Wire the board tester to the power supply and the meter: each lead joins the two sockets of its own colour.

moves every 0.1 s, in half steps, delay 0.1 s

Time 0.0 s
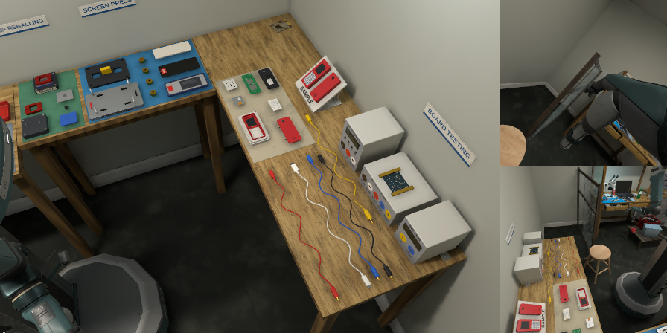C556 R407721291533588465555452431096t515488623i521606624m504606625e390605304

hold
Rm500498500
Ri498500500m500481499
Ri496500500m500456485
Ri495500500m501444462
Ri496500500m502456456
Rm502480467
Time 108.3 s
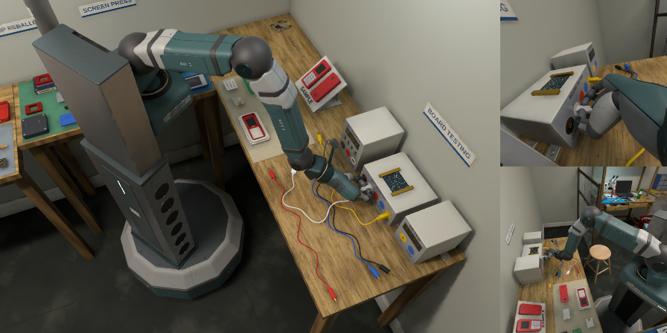C556 R579767412580553528532503405002t517534606i519558608m507543566e493662438

Rt500488500i498513500m500500505
Rt500494501i500505500m499500505
Rt500499500i500501500m499500505
R500500500i500499500m499501506
R497492500m500501506
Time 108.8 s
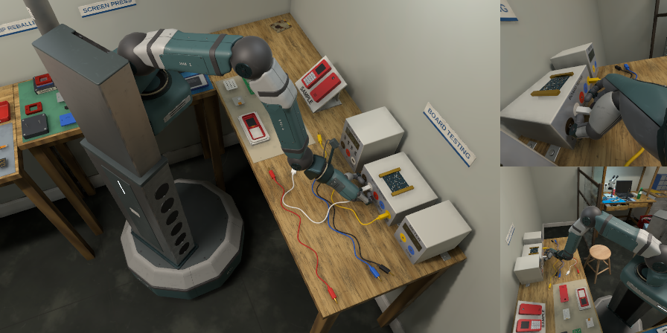C556 R579767412580553528532503405018t517524606i517570608m506543574e493661437

R489478497500502500500
R473458491500504500500m501500500
R459444485500506500500
R460446484500506500500
R469460487500504500500m500500497
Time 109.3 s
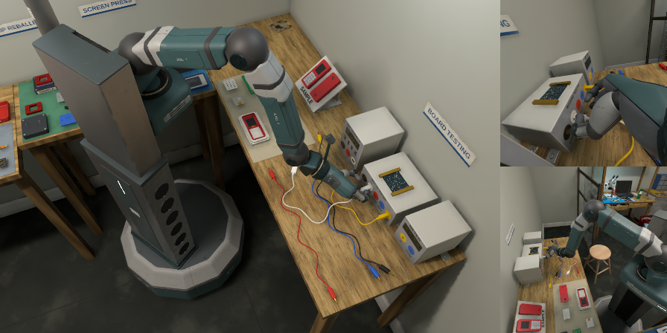C556 R573758409581553526529503404018t517524606i517570607m507544577e488650437

R481478493
hold
R500500500
hold
R500500503
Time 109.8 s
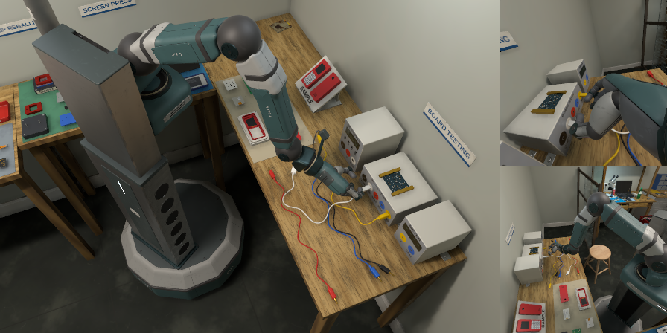C556 R569754408581553525527503404018t517524606i517570607m506544574e486647436

R492498514
R482494533500496500500
R470490563500492500500
R461488587500488500500
R454486603500486500500
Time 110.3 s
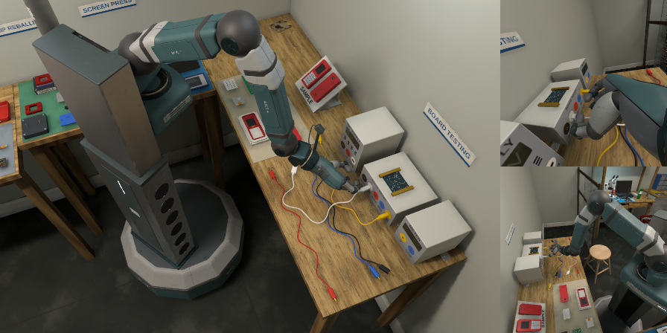C556 R564752417580553528531503405018t517524606i517570607m506544574e486642441

R450488610500484500500
R450488613500482500500
R452488614500480500500
R452488614501480499500
R452488614501478499500
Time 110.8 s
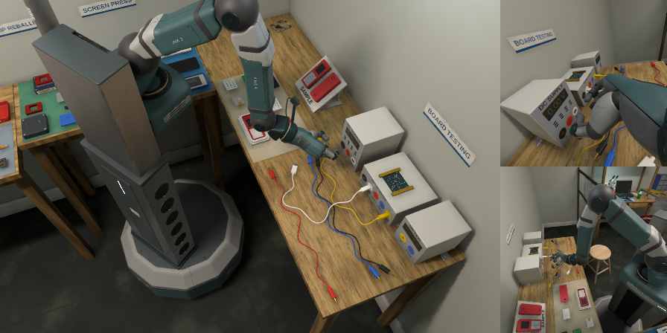C556 R551749446575553540546502411018t517524606i517570607m506544574e485635454

R452488612500478500500
R457490603500478500500
R468492580500482500500
R479494554500488500500
R489496529
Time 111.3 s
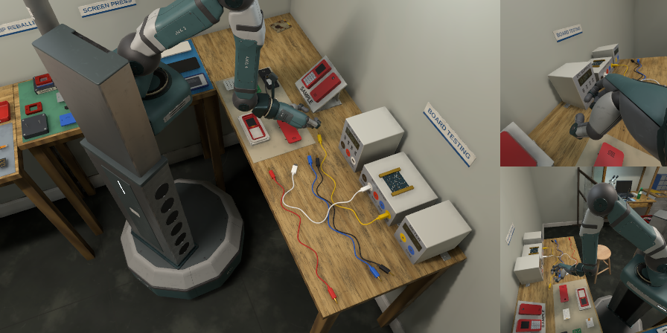C556 R539746470567553552561502421018t517524606i517570607m506544574e485632465

hold
hold
hold
R500500503500500500500i500500501
Rt500498504i499503506
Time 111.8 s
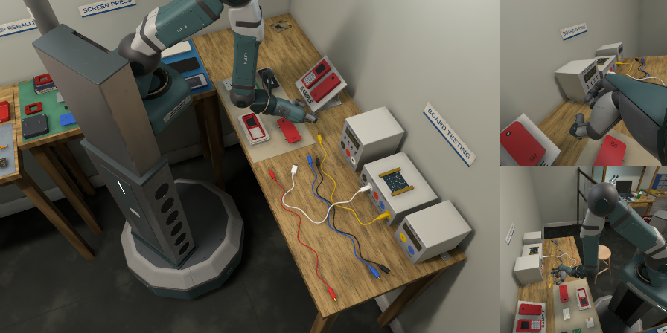C556 R538746473566553554562502422018t517524606i517570608m506544574e485632466

Rt501489514i498514515
Rt502475518i498527516
Rt498468513i499531510
Rt498474504i501521502
Rt497487499
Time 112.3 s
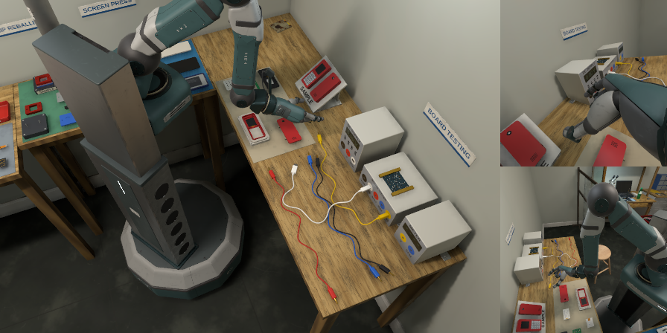C556 R538746473566553554562502422060t517497625i514600624m506544574e485632466

Rt499494499
hold
B499500500
B490500500
B475500500
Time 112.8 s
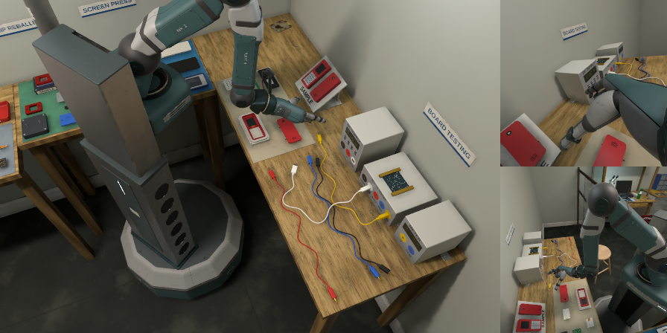C556 R538746472566553554562502422072t516487623i516605624m506544574e484632465

B461500500
B456500500
B461500500
B476500500
B492500498
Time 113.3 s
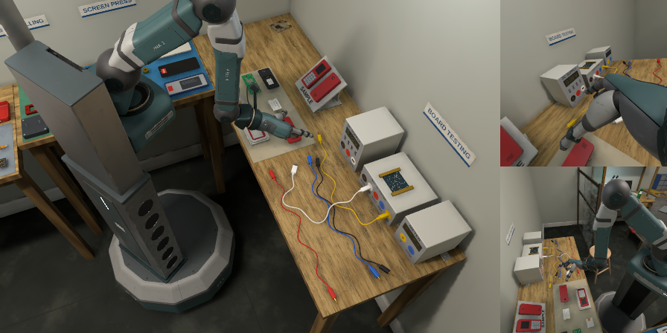C556 R526745456566552554562503422072t516488623i516605624m506544574e472632450

B501500492
B502500482
R500500497 B500500470
R498500496 B499500460
B500500451
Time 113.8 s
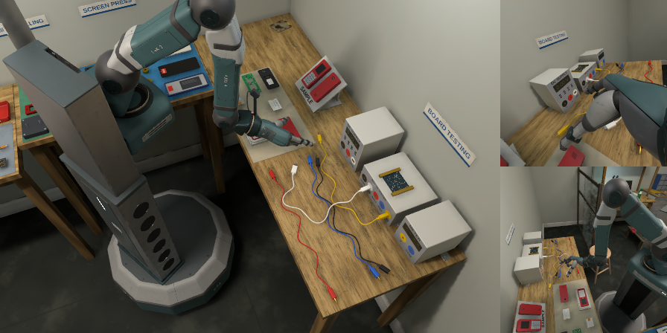C556 R527746446570553548555502417072t516488623i516605624m506544574e473632443

R500500500 B500500443
B500500436
R500500497 B500500431
B500500426
B500500422
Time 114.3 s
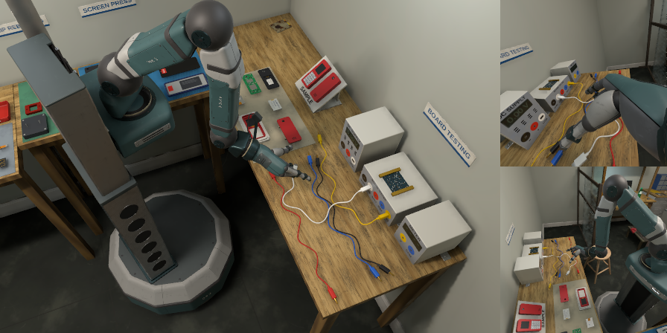C556 R525746417579553532536502407072t516488623i516605624m506544574e472632429

B500500420
B500500419
B500500419
B500500422
B500500426
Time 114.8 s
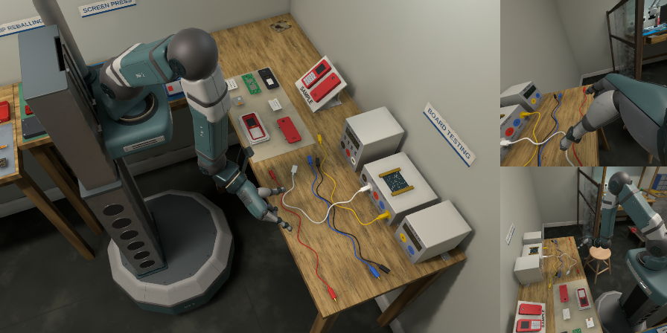C556 R512746380585553507507502400072t516488623i516605624m506544574e465632407

B500500430
B500500435
B500500443
B500500451
B500500460
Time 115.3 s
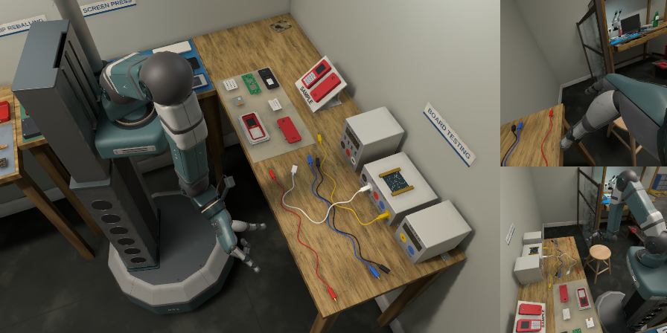C556 R493746352584553485481502402072t516488623i516605624m506544574e452632389

B500500469
R501500501 B500500480
B500500490
hold
hold
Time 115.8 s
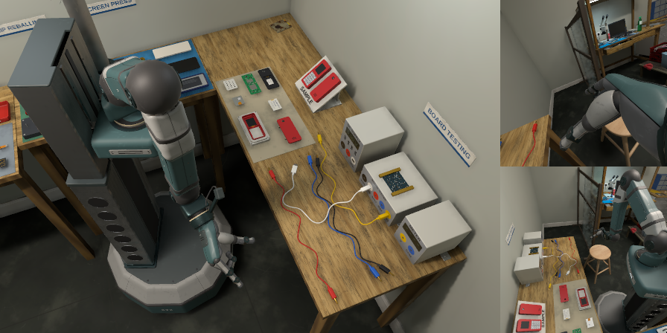C556 R487746346583553480475502403072t516488623i516605624m506544574e449632385

R517504500500498500500t500504502i500498501
R538510500501494499500t500514502i500489502
R569516503503488497500i500489501
R596520503506484497500t499511500i499486501
R612522501506484497500t499508499i499489499
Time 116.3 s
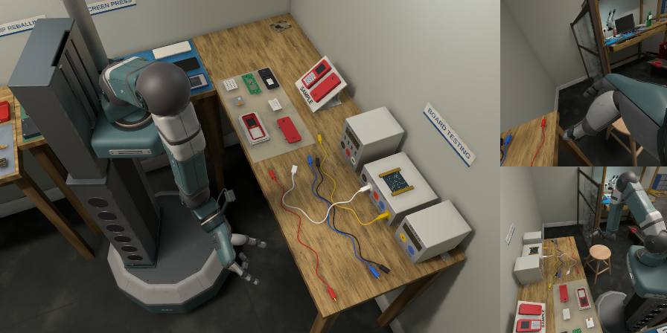C556 R501749347585552488483505402052t516501625i515593626m506544574e456635387

R616522503506484497500t500509500i500488500
R620518504506484497500t500512500i500489500
R622514503506486497500t500512500i500488500
R622510503506486497500t500510500i500488500
R620510504506488497500t500509500i500495500
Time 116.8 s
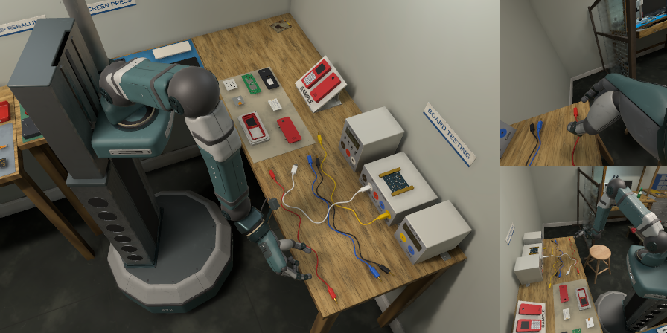C556 R533754348587549502497510401028t515516625i515575625m506544574e468643392

R619518506506488497500t500503500i500498500
R615528504506490497500t500509498i501488498m500500499
R608540503506492497500t500503500i500497500m499500500
R598544502506494497500t501513497i502487497m500500499
R574536501504494498500t500499501i500504501m500500501
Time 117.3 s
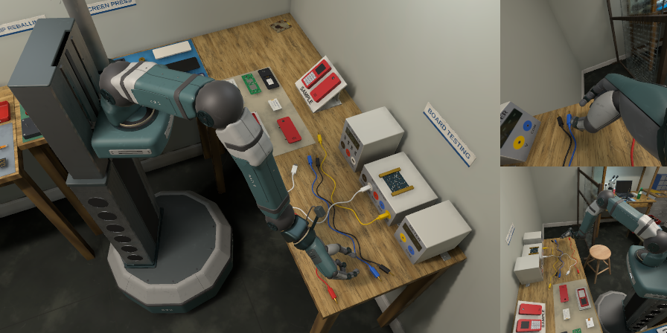C556 R563762349588547512506516401015t515525624i516566625m506544574e478659395

R545524502i500502500
R520512500t500499501i499501501m500499500
Rt500499500i499501500m500499500
Rm499500500
R499500499m500500501
hold
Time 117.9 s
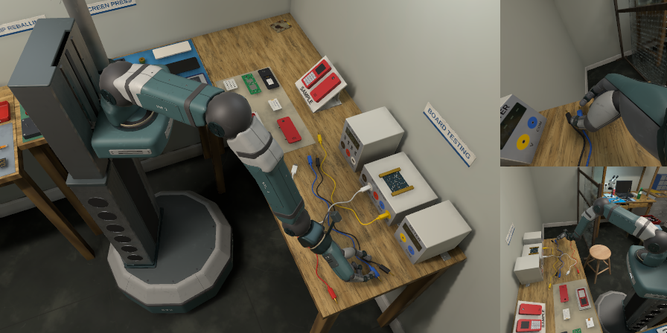C556 R569765350587546514507516402016t515525624i515568625m506543574e481664396

hold
R520504502502496510500
R538508506503490523500
R548514507504488528500
R545518507504488528500
R530524506500490517500
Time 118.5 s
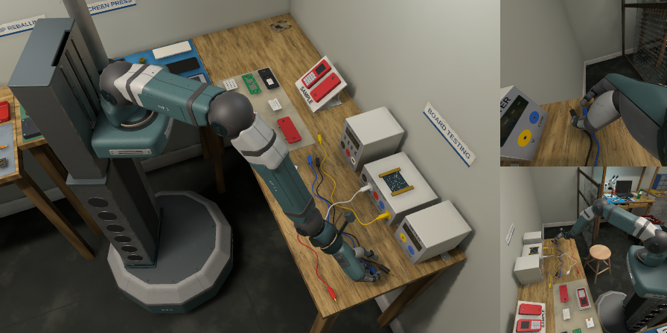C556 R577768351578559521511520403016t515525624i515568625m506543575e483668398

R513526507497494506500
R509520511490490499500
R512510520482486496500
R515506525479484496500
R513504529480484495500
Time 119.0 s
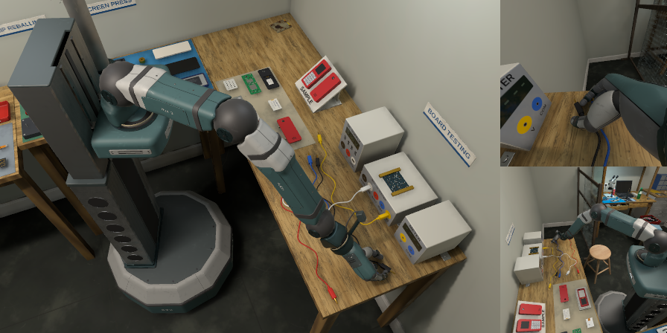C556 R581773355573564523520511403016t515525624i515568625m506543575e484673399

R512502531487490496500
R512502531496494499500
R511500527500496500500
R505500521500496500500
R502500513
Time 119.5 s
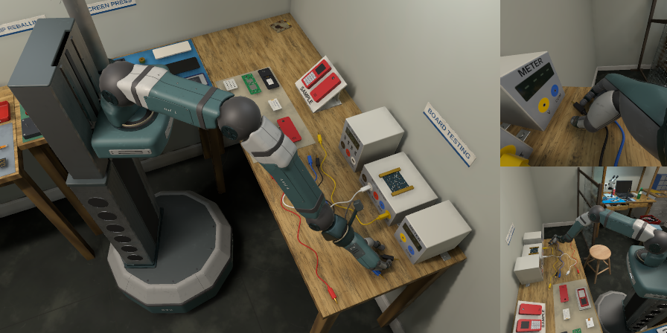C556 R584774362573564524528504404016t515525624i515568625m506543575e486673402

hold
R501500501
hold
hold
hold
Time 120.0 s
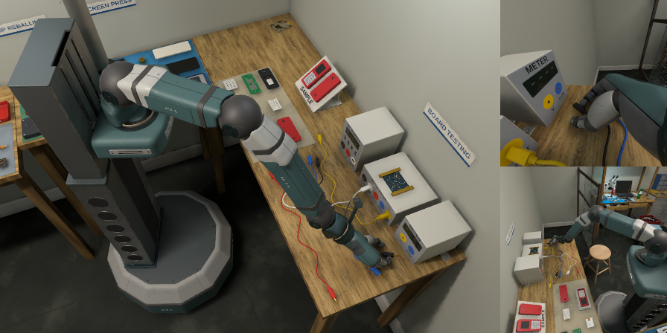C556 R585774363573564524529503404016t515525624i515568625m506543575e486673403

hold
hold
hold
hold
R500504500500504489500i500501501
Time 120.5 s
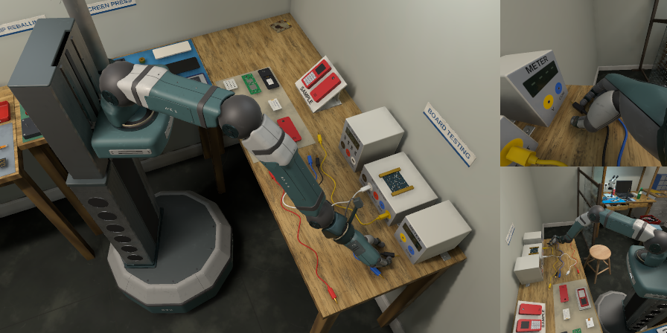C556 R585774363573564524529504404016t515525624i515568625m506543575e486673403

R503506500501506476500
R503508500501506470500
R504508498501506473500
R503506500501504482500
Ri500500499
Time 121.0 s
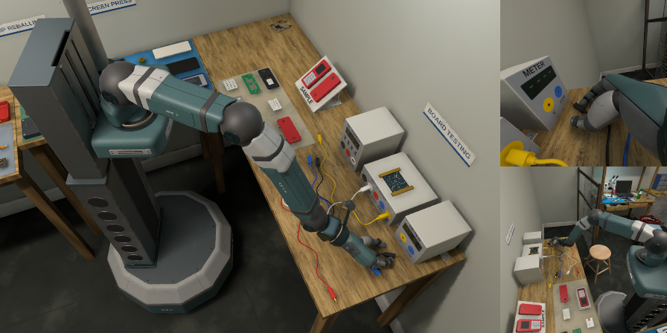C556 R586774363585548521524499403016t516525624i515569626m506543575e487681402

hold
Rt499504500i500494499
Ri500496500
hold
Rt499504500i500497500
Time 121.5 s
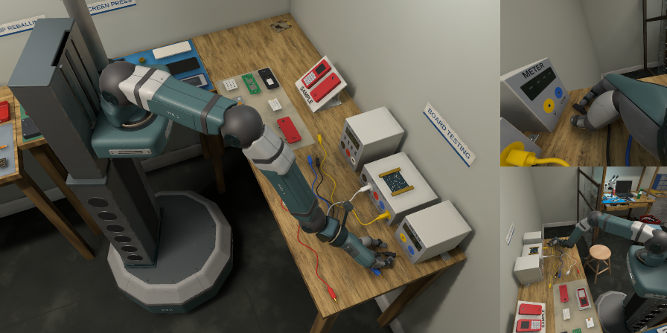C556 R586774363586547521524498403012t517527624i516565625m506543575e487681403

Ri500496500
Rt498504500
Rt498504500i500496500
Rt498504500i500496500
Rt498505500i500496500
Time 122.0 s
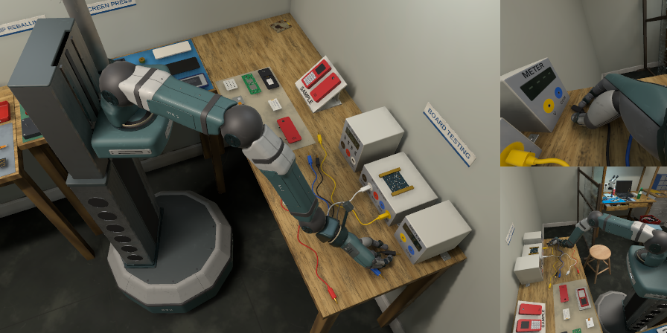C556 R586774363586547520524498403006t517531625i516561625m506543575e487681402

Rt498505500i500495500
Rt498502499i500498499
Rt499509497i501491497m500500498
Rt500516494i503484494m500500497
Rt501521492i504481492
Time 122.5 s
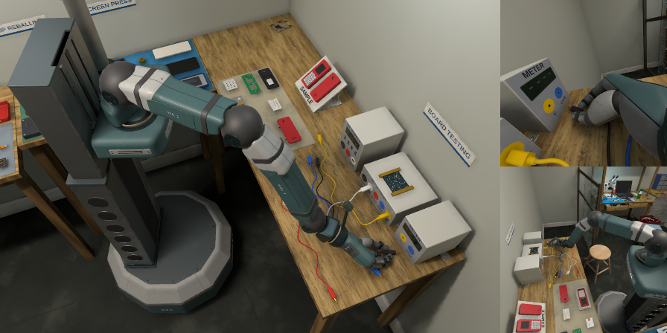C556 R586774363586547520524498403002t517534624i516558625m506543574e487681402

R499500499t500517494i503484494m500500497
R500490500t499510497i501490496m500500497
R500480500t500508498i499491497m500500497
R500464500m500500497
R501454499i501491497m500500497
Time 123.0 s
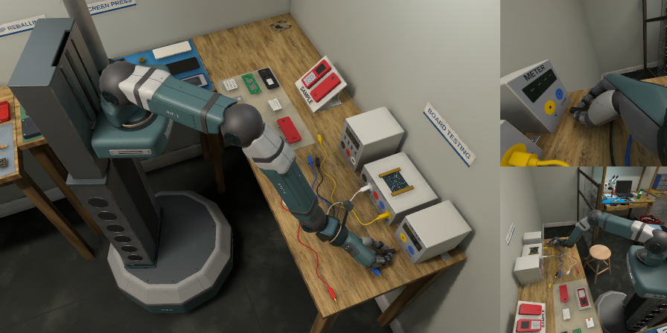C556 R586773363586547520524498403000t515535624i517558625m506543570e487679402

R501458499m500500497
R501472501
R501486501m500500497
hold
hold
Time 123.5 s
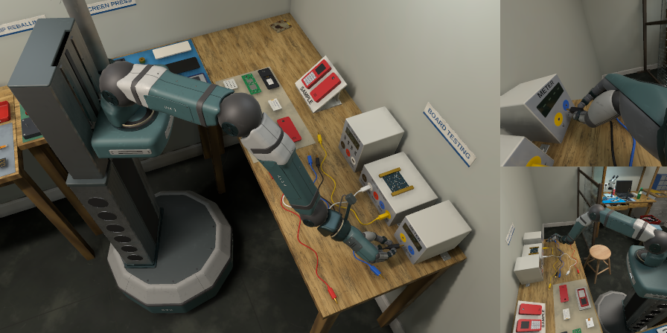C556 R586764363586547520524498403000t515535624i516558625m507544565e486672403

R489494512t502508498m500501498
R474488525501498501500
R454482545503498503500
R439476564504496501500
R435478579504494501500t502511496i501489496
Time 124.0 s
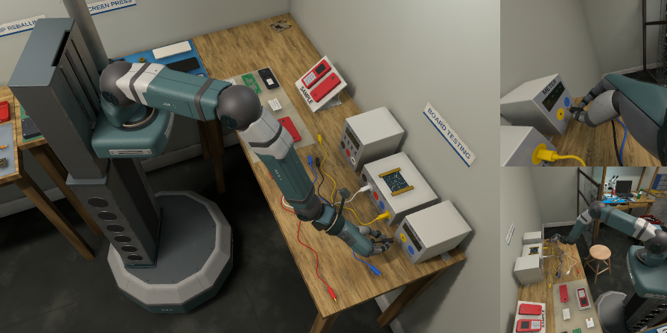C556 R578761370585547522525500403001t516535624i516558625m507545563e485661405

R441484591503492503500t503513496i502487495
R449492600503488503500t503515495i503485494
R455496606504486501500t503516494i503483493
R465502610504486501500t502518493i503481492
R473510610506484503500t502519493
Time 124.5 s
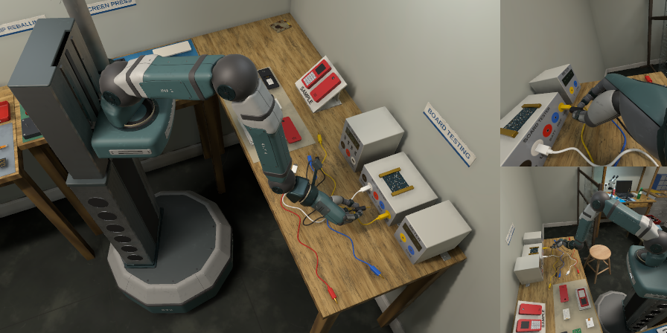C556 R564758391583548530533503405000t517536624i517557625m507545563e484651413

R490516595504484504500
R503522575503486503500
R515524551t502516494i503483493
R520522528503494500500t501509497i501489496m500501499
R519516515t501507498i501491497
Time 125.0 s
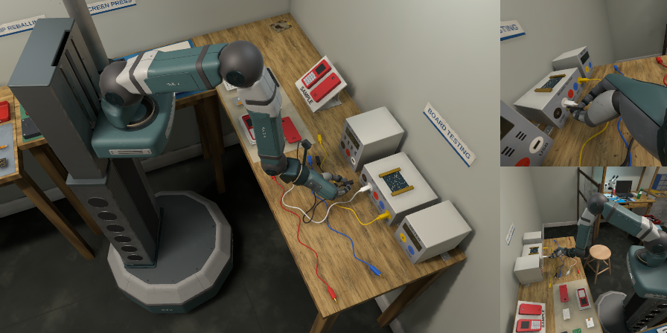C556 R563763414577548541544507410000t517536624i516557625m507545563e488654423

R513510507500498500500
R506506503i501492497
hold
hold
hold
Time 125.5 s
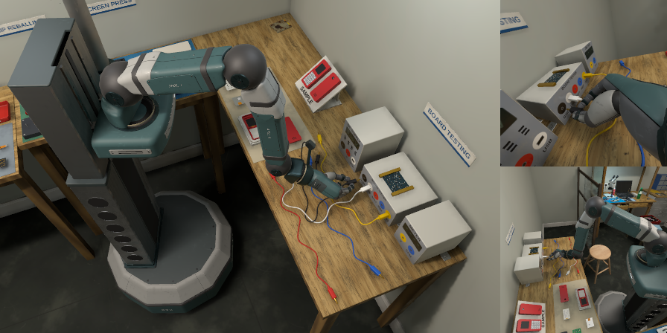C556 R565765415577548542545507411002t517535624i516558625m507546562e489655423

R501500501500500497500
R506502503501500493500
R510502504
R513500504
R511500503
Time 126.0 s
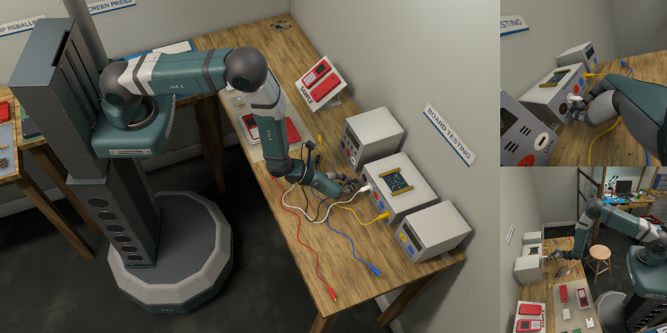C556 R567765416578546543545506411002t517535624i516558625m507546562e490657424

R507500501
R506500503
R506500503500500500500
R506500503
R507500501
